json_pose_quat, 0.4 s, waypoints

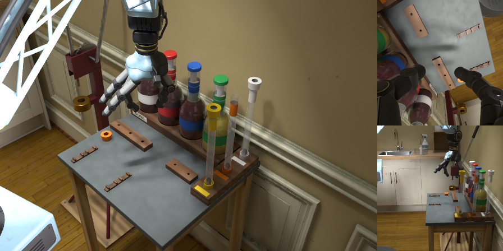R 660 5 248, -2 3 -100, -73 68 3, 50, tips 0 -38 176, 30 124 157, 0 36 178, -30 125 157. Camera -108 -548 935, 68 37 -63, 49 -87 1
{"arm": {"position": [0.660, 0.005, 0.248], "rotation": [0.002, 0.400, -0.916, -0.017], "gripper": 0.050, "thumb": [0.000, -0.038, 0.176], "index": [0.030, 0.124, 0.157], "middle": [0.000, 0.036, 0.178], "ring": [-0.030, 0.125, 0.157]}}

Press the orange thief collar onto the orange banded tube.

{"arm": {"position": [0.674, 0.140, 0.146], "rotation": [-0.002, 0.256, -0.967, -0.019], "gripper": 0.051, "index": [0.030, 0.124, 0.158], "ring": [-0.030, 0.124, 0.157]}}
